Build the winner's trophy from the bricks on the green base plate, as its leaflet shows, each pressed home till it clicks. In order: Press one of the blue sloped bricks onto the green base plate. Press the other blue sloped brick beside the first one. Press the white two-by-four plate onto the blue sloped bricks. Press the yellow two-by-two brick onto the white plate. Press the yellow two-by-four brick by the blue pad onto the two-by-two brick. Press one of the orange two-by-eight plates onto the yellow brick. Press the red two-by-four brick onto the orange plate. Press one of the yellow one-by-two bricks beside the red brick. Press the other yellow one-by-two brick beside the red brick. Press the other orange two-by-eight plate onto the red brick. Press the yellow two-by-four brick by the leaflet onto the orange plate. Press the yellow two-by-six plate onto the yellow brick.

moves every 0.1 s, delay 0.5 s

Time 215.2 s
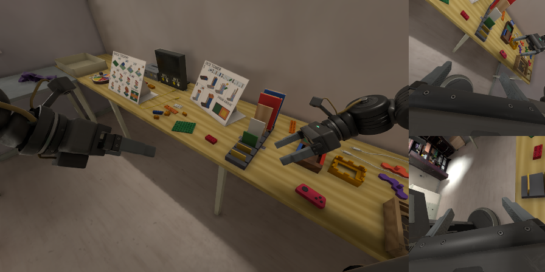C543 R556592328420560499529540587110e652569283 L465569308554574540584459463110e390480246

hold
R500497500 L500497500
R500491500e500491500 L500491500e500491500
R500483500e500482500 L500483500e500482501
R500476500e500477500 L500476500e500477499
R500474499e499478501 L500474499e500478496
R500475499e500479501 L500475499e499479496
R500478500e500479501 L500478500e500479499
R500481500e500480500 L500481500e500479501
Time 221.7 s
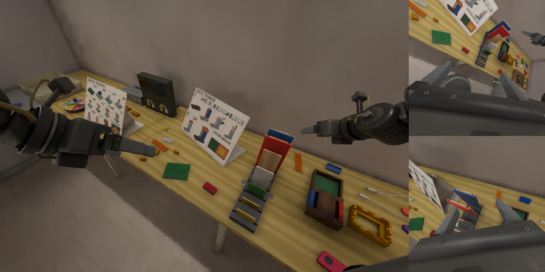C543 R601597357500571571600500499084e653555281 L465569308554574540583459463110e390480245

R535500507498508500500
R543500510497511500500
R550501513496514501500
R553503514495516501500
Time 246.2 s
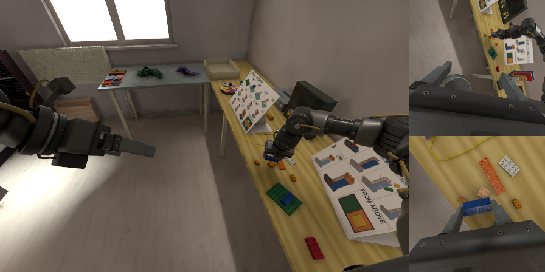C543 R585655376509594534597500476062e626570318 L465569308554574540583459463110e390480246

R503502473497482500500
R503502473497482499500
R503503474497482499500
R503505475497482499500
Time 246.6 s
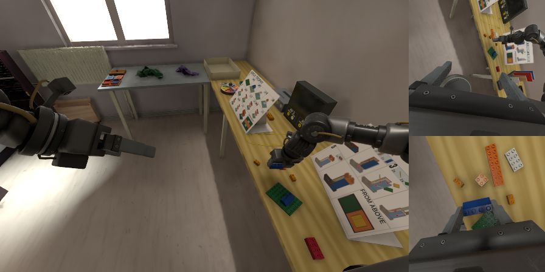C543 R587655364500595531600500502062e635568310 L465569308554574540583459463110e390480246

R503507477497482499500
R503510481497484499500
R502513486498487499500
R501515493499492500500
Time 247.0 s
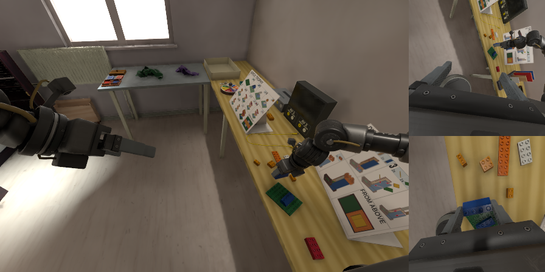C543 R588656353493596526596500528062e641568303 L465569308554574540583459463110e390480246

R500515497
R500509500
hold
hold
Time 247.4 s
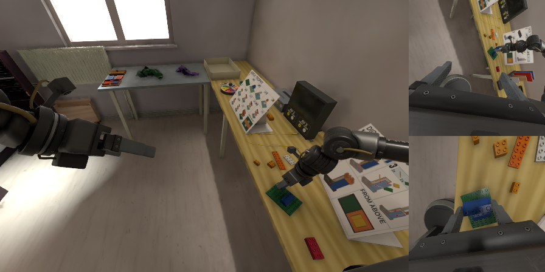C542 R589659343488597520586500552062e644568298 L465569308554574540584459463110e390480246

hold
hold
hold
hold
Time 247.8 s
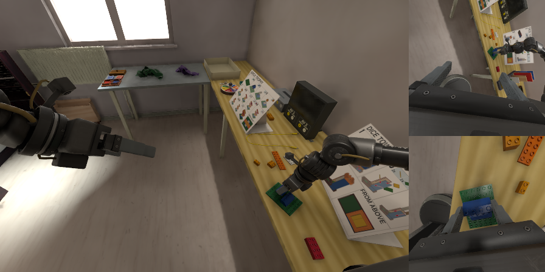C543 R589664341487598518582500558062e644570298 L465569308554574540584459463110e390480246

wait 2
R499504499500499499500
R499508499
R500511499
R501511500
R500510500
R500509500
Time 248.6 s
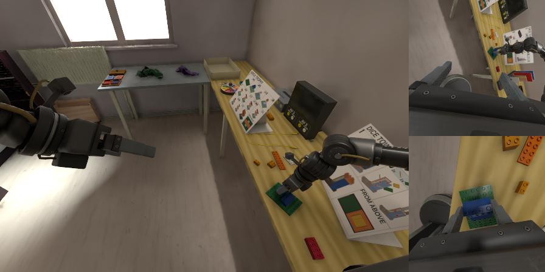C543 R589665341487598518582500558062e644570298 L465569308554574540584459463110e390480246

R500507499
R500506499
R501505499e499498502
R502506498e500498501
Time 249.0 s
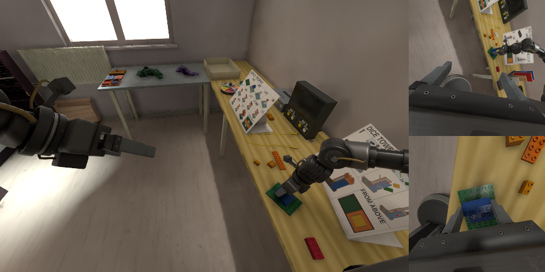C543 R589669341488598518581500558062e643572298 L465569308554574540584459463110e390480246

R502503500
R502502500
R500501499
R498501497
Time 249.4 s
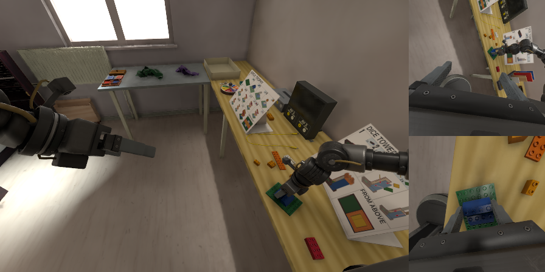C543 R589672341488598518581500558062e643574299 L465569308554574540584459463110e390480246

R500501497
R503501499
R503502499503500503500
R501502498507500505500
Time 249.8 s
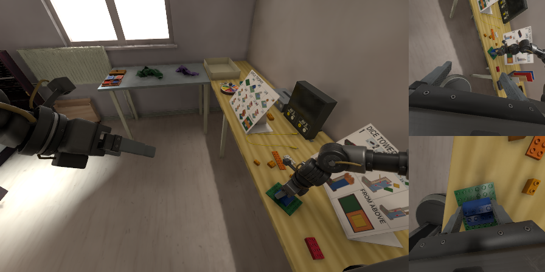C542 R590673341488598518581500558062e643573299 L465569308554574540583459463110e390480246

R500503497510500508500
R501503498512500509500
R501504498509500507500
R502505498505500504500
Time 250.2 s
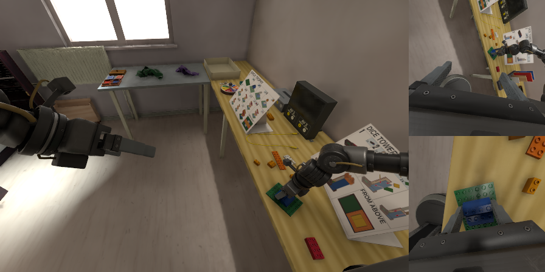C543 R590673340488598518581500558062e643573299 L465569308554574540584459463110e390480246

R502508499501500501500
R502511498
R502514498497500498500
R503514498
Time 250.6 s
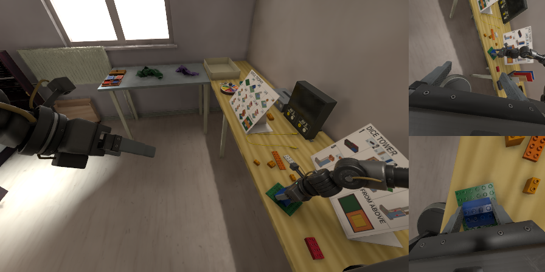C542 R590674340476591533581500558062e649573289 L465569308554574540583459463110e390480246

R503515498
hold
hold
hold
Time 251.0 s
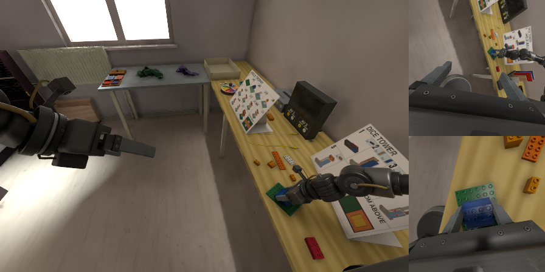C542 R591674340474589536581500558062e651574286 L465569308554574540583459463110e391480246

hold
hold
R502508499498500499500
R500503499499500499515
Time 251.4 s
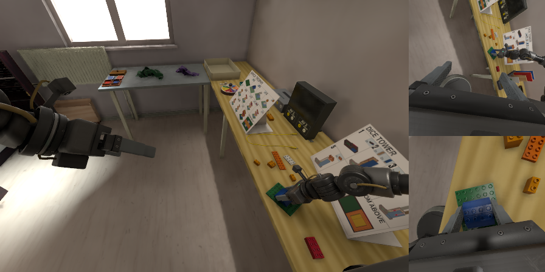C542 R591675340474590536581500558062e651574287 L465569308554574540583459463110e391480247

R500502499
hold
R499501500
hold
R500499500500500500500
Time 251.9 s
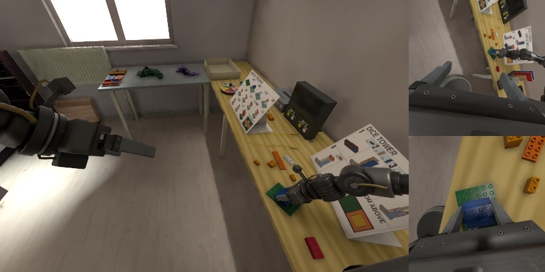C542 R591674340474590536581500558062e651574286 L465569308554574540583459463110e391480246

hold
hold
R500500500
R500498500
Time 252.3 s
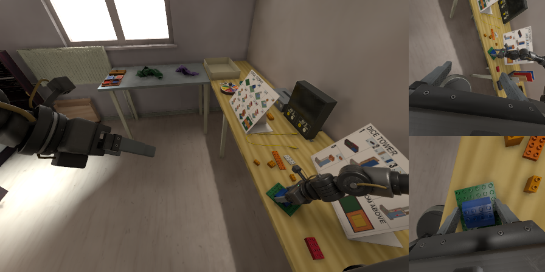C542 R591675339475590536581500558077e650574286 L465569308554574540584459463110e390480246

R499490500
R500480501
R502470504500501500500
R507464511500503500500
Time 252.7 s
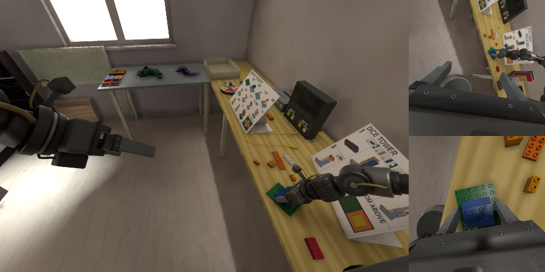C543 R591675339475590536581500558077e650574286 L465569308554574540584459463110e390480246

R513468523500506500500
R520475535500507500500
R525485542500507500500
R526492544500507500475
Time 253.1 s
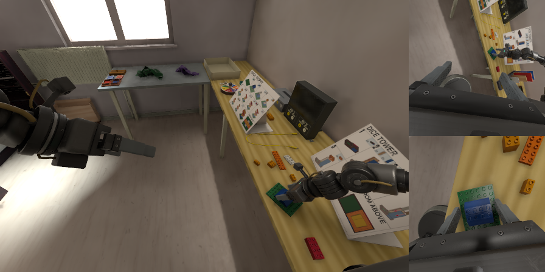C543 R591669339475590536581500558077e651572285 L465569308554574540584459463110e390480246

R527496545500507500500
R527498545501507500500
R527501545501507500500e488501522
R527504544501507499500
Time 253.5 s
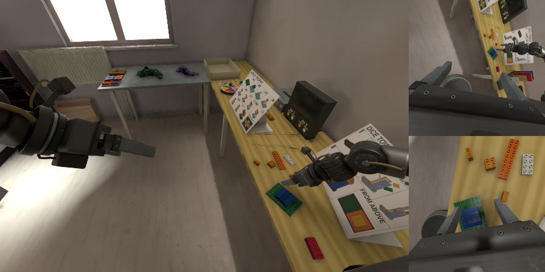C542 R597657350478590538586500551077e652567284 L465569308554574540584459463110e390480246

R526509544501507499500
R524517539500507500500
R519524530500506500500
R513528519501504499500
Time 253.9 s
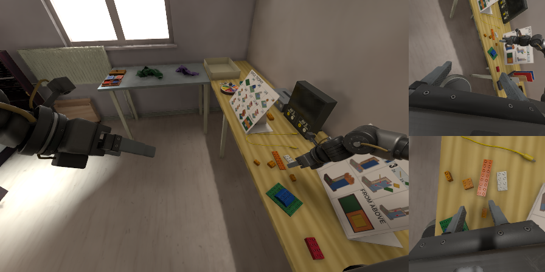C543 R609655369481590540591500542052e649568290 L465569308554574540584459463110e390480246

R506525508501502499500
R501519502
R500510499
hold
